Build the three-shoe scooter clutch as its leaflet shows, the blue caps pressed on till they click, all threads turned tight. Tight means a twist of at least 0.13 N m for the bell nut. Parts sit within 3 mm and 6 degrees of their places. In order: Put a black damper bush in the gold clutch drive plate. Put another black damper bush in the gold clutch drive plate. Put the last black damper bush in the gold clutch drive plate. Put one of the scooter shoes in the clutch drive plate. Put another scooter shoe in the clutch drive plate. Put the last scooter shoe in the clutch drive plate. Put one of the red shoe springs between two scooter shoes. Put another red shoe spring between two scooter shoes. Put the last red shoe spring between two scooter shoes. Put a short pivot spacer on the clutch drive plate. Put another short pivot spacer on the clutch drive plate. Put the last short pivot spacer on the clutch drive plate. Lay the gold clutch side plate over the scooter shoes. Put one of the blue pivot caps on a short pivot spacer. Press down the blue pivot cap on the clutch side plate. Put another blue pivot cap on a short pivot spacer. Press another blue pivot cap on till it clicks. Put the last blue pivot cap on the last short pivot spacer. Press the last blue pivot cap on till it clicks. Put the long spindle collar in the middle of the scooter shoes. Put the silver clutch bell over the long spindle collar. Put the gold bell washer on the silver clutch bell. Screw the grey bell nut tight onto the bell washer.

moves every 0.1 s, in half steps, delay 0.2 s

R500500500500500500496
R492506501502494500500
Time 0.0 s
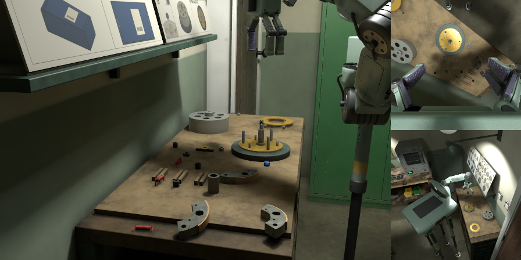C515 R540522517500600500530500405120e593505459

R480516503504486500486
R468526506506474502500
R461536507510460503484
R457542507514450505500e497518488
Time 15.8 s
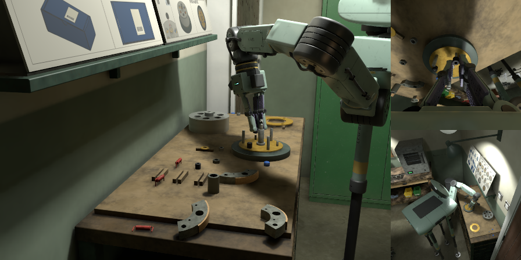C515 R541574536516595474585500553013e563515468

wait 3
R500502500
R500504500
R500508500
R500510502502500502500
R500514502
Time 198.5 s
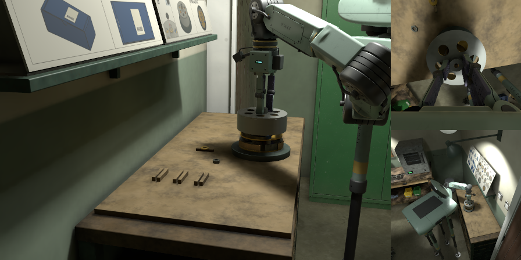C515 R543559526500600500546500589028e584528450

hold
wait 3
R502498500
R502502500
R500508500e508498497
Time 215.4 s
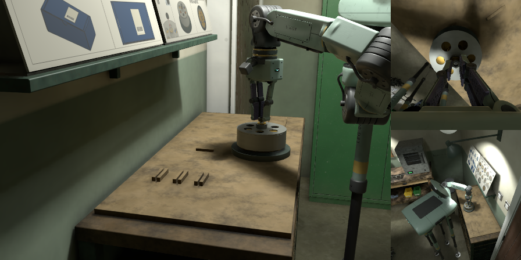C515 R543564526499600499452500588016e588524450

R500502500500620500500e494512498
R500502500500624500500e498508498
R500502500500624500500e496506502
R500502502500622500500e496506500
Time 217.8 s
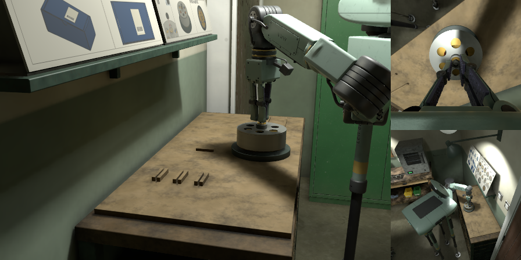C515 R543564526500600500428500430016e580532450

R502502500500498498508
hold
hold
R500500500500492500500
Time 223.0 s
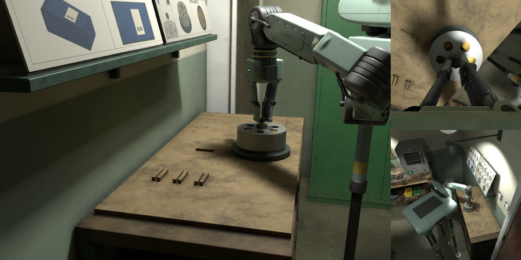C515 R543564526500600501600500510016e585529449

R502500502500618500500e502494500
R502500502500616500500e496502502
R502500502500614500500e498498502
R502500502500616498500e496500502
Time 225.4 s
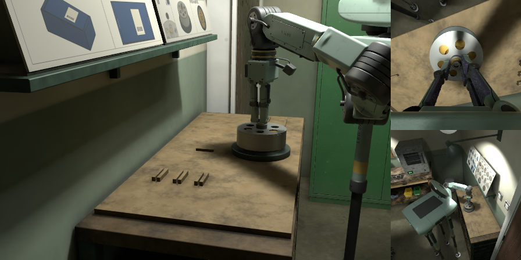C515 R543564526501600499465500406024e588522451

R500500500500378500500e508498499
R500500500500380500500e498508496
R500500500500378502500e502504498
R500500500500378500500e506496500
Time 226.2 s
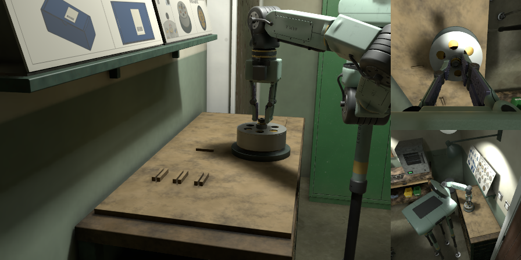C515 R543564526500600501598500480024e592518451

R500500500500378500500e498504498
R500500500500380500500e500502498
R500500500500378500500e502498500
R500500500500380500500e496504500
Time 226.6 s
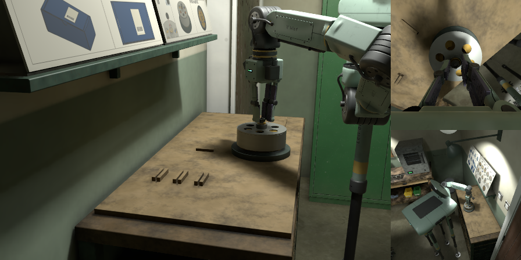C515 R543564526500600501578500563024e592519451

R500500500500378500500e496504500
R500500500500378500500e498500500
R500500500500378500500e502492504
R500500500500378500500e504492504
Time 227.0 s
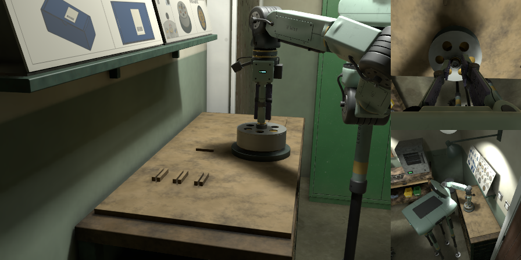C515 R543564526499600500503500600024e592519451

R500500500500380500500e498500500
R500500500500380500500e496504498
R500500500500388500500e496502500
R500500500500424500500e498500500
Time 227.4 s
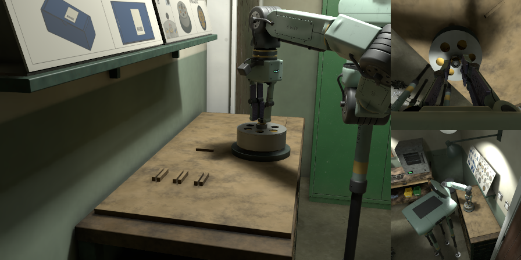C515 R543564526499600499418500558024e592518451

R500500500500470500484
hold
hold
hold
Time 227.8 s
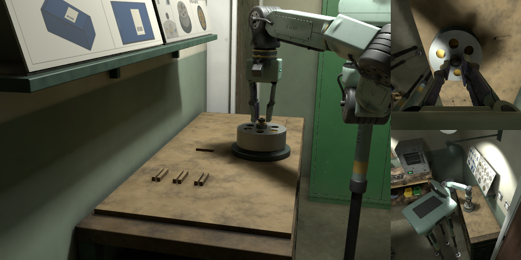C515 R543564526499600499407500538019e592518451

hold
hold
R500500500500508500500
R500500500500546500500
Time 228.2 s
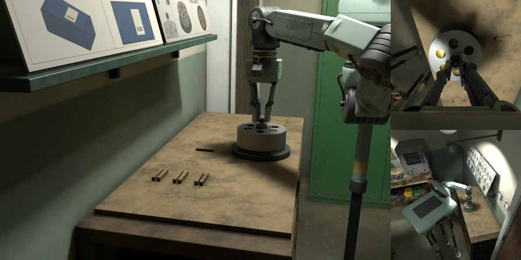C515 R543564526499600499407500538016e592518451

R500500500500586500500
R500500500500606500500e461552491
R500500500500610500500e476534494
R500500500500614500500e494512498
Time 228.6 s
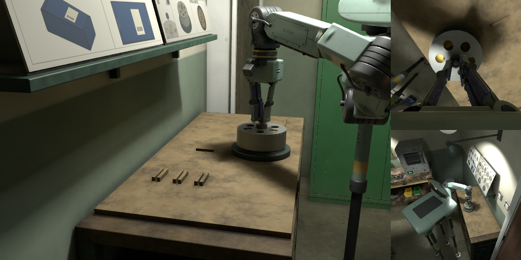C515 R543564526499600499437500578016e586526450

R500500500500612500500e500502500
R500500500500610500500e502500500
R500500500500612500500e500502500
R500500502500612500500e502498500
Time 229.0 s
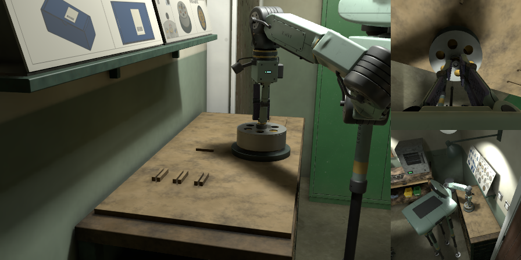C515 R543564526499600500513500599016e585528449

R500500502500614500500e498502500
R500500502500612500500e500498500
R500500502500614500500e500500500
R500500502500614500500e500498500
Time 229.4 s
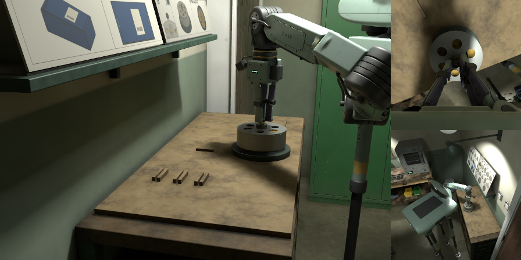C515 R543564526500600500580500560016e585528449

R500500502500616500500e496504500
R502500502500612500500e502496500
R502500502500610500500e498500502
R502500502500612500500e500496502
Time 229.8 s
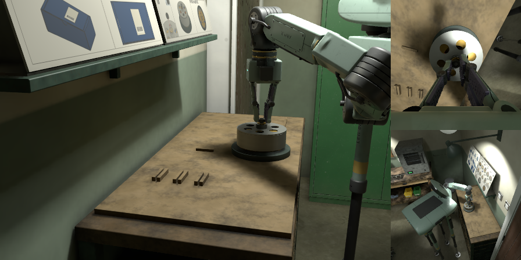C515 R543564526500600501598500482016e585528449

R502500502500614498500e498498502
R502500502500614498500e500494502
R502500502500612500500e496500502
R502500502500614500500e500496500
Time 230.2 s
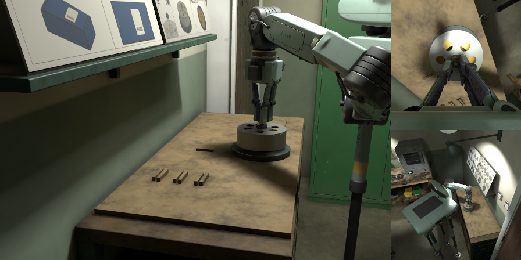C515 R543564526501600500556500417016e585528450

R502500502500612500500e498500502
R504500500500610498500e496504500
R504500500500614498500e496504500
R504500500500612500500e482522499
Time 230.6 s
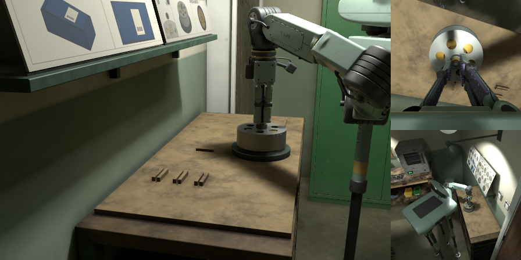C515 R543564526500600500478500402016e584528450

R502500500500606500500
R502500500500566498500
R502500500500526498500
R502500500500506500500
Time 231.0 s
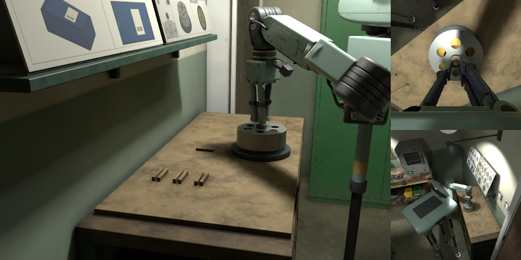C515 R543565526500600500422500438016e579535450

hold
hold
R502500500498498500510
R502500500500498500508
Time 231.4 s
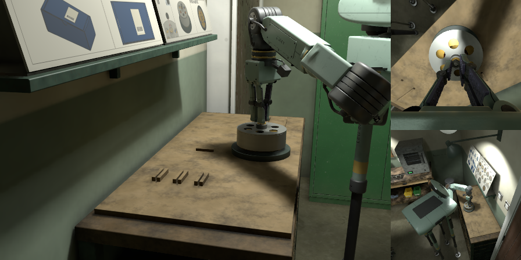C515 R543565526500600500420500440016e578536450

hold
R500500498500500500500
R500500500500492500500
R500500500500452500500e528464500
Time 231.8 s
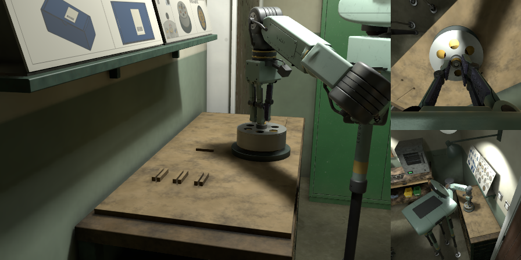C515 R543565526500600500420500440024e578536449

R500500500500408500500
R500498500500384500500e562422508
R500500500500380500500
R500500500500378500500e541450511
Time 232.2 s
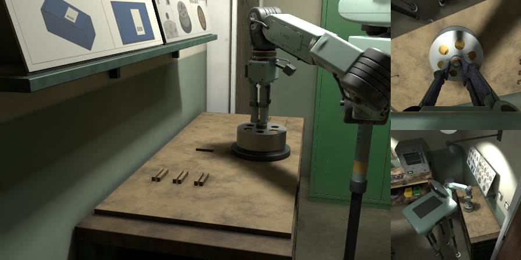C515 R543565526501600499463500407024e586525450

R500500500500376500500e518482503
R500500500502380500500e506500498
R500500500502378500500e498508496
R500498500500376500500e496508496
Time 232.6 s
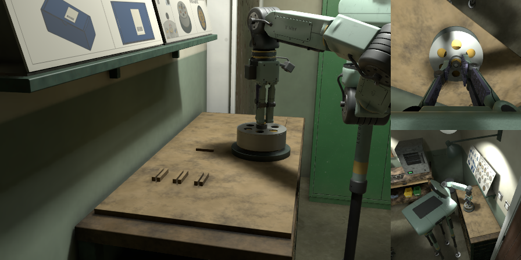C515 R543565526501600500547500412024e592518452

R500500500500380500500e498504500
R500500500500378500500e504498500
R500500500500380500500e506496500
R500500500500380500500e498504500
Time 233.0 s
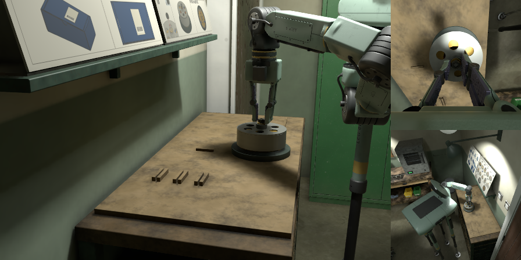C515 R543564526500600501598500480024e592519451

R500500500500376500500e498504498
R500500500500376500500e500500500
R500500500500378500500e504494502
R500500500500378500500e504496502
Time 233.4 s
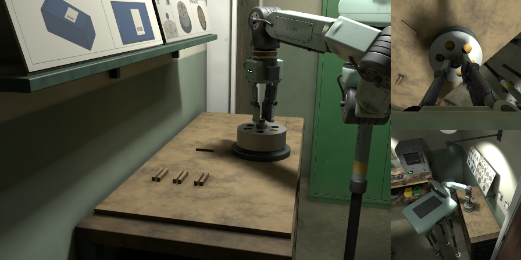C515 R543564526500600501579500562024e592519451

R500500500500376500500e500500500
R500500500500380500500e494504500
R500500500500378500500e494504500
R500500500500378500500e498500500
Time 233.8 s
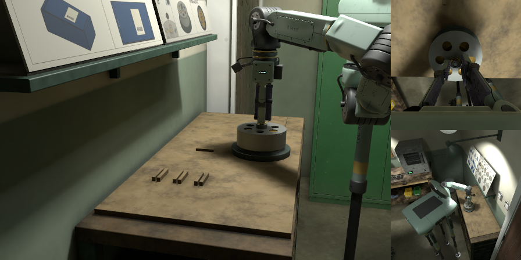C515 R543564526499600500503500600024e592519451

R500500500500378500500e500496502
R500500500500376500500e500494502
R500500500500386500500e496502500
R500500500500426500500e496506498
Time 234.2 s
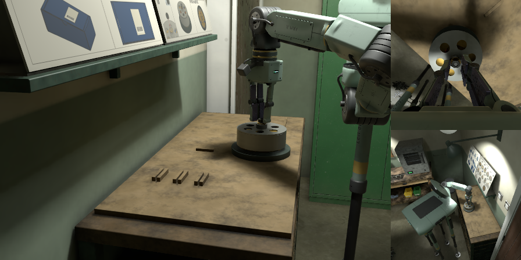C515 R543564526499600499425500567024e592518452

R500500500500470500484
hold
R500500500500500500500
hold
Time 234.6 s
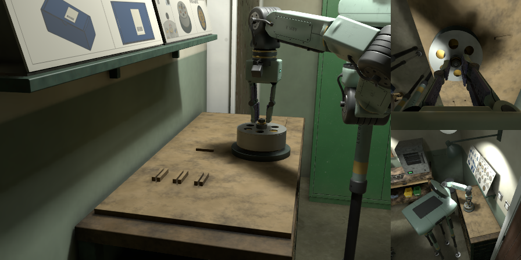C515 R543564526500600499408500539020e591519451

hold
hold
R500500500500508500500
R500500500500546500500
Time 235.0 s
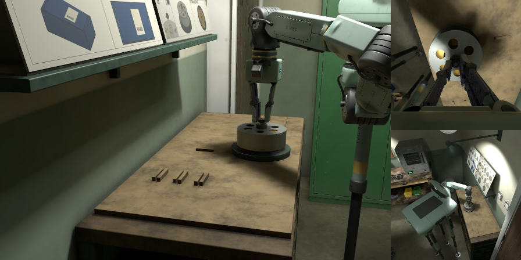C515 R543564526499600499408500539016e591519451

R500500500500586500500
R500500500500606500500e461552489
R500500500500612500500e482526495
R500500500500614500500e494510498
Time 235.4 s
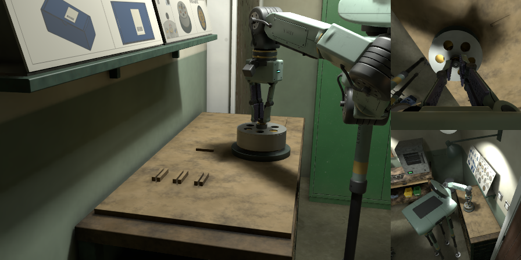C515 R543564526499600500438500578016e585527450

R500500500500614500500e496508500
R500500500500614500500e498504500
R500500500500612500500e504496500
R500500502500614500500e504496500
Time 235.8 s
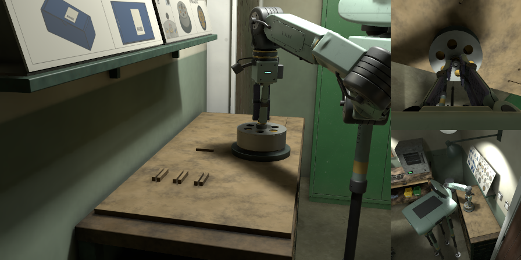C515 R543565526499600500514500599016e585529449

R500500502500612500500e496506500
R500500502500612500500e498502500
R500500502500614500500e498500500
R500500502500614500500e500498500
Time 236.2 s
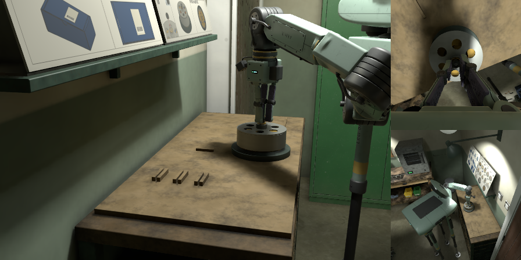C515 R543565526500600501581500558016e585529449

R500500502500614500500e504494500
R502500502500614500500e502494502
R502500502500614500500e494506500
R502500502500614500500e496502502
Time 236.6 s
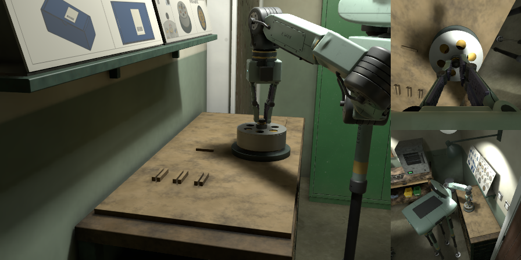C515 R543565526500600501598500482016e585528449

R502500502500614500500e498500502
R502500502500612500500e500496502
R502500502500612498500e496500500
R502500502500612498500e500494502
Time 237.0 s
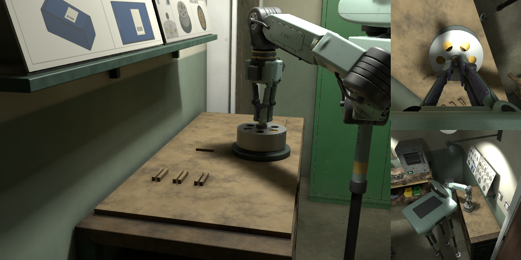C515 R543565526500600500554500416016e584529449

R502500502500612498500e496500502
R504500500500614500500e496504500
R504500500500612500500e498502500
R504500500500612500500e484520499
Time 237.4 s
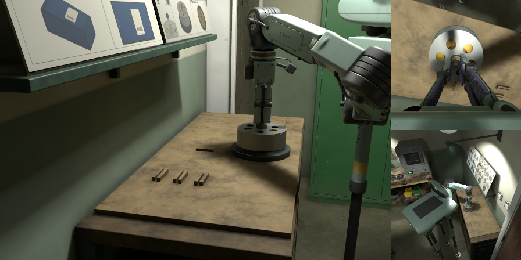C515 R543565526501600500476500403016e584529450

R502500500500608498500
R502500500500566498500
R502500500500526500500
R502500500500504500500
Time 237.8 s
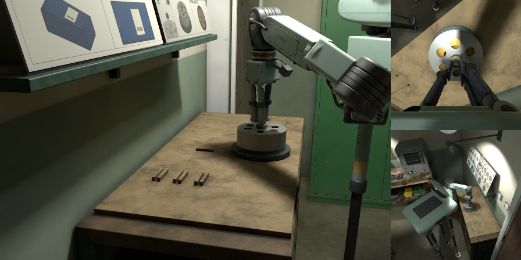C515 R543565526501600500420500440016e578535450

hold
R502500500500500500510
R502500500500500500508
hold
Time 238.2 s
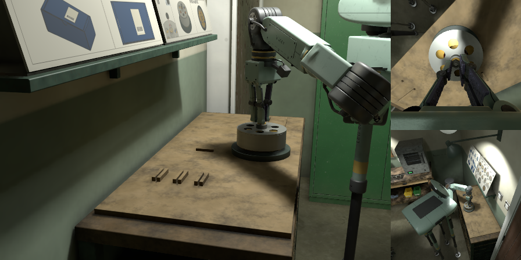C515 R543565526500600500419500441016e578536450

hold
R500500498500490500500
R500500500500450500500e528464500
R500500500500408500500
